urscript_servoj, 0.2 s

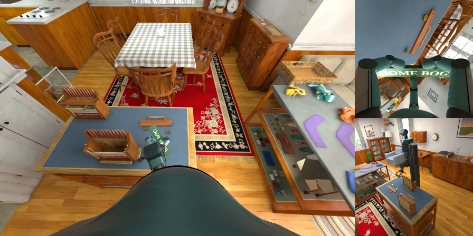R joints -26 -7 130 -2 -109 25, 428 116 1014, 80 5 -60, 61 -5 79, 44, tips 0 -28 135, 24 14 135, -31 18 141. Torso joints 807. Base. Camera 103 1 1693, 59 1 -81, 1 -100 0
servoj([-0.4566, -0.1300, 2.2648, -0.0377, -1.9047, 0.4429])
rq_move(178)
set_thumb([0.000, -0.028, 0.135])
set_index([0.024, 0.014, 0.135])
set_middle([-0.031, 0.018, 0.141])
set_torso([0.807])
set_base([0.000, 0.000, 0.0000])

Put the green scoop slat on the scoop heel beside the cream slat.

servoj([-0.5032, -0.1369, 2.3131, -0.1942, -1.9088, 0.0579])
rq_move(204)
set_thumb([0.000, -0.026, 0.134])
set_index([0.020, 0.012, 0.133])
set_middle([-0.021, 0.012, 0.137])
set_base([0.000, 0.000, -0.0001])
